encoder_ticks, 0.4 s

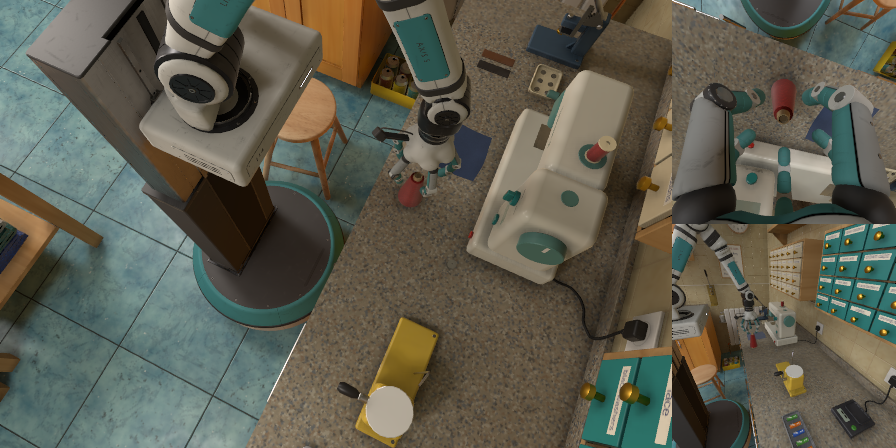R joints -19 24 130 0 26 -34, 431 128 153, 0 0 -100, 60 80 0, 79, tips 0 -48 147, 45 -15 147, 27 38 147, -27 38 147, -45 -15 147. Torso joints 881. Camera 452 -337 1013, -14 30 -94, 90 43 0
1832,2326,3526,2044,2340,1659,79,0,-48,147,45,-15,147,27,38,147,-27,38,147,-45,-15,147,881

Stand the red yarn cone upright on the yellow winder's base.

1834,2330,3526,2044,2336,1657,76,0,-45,147,42,-13,147,26,36,147,-26,36,147,-42,-13,147,880
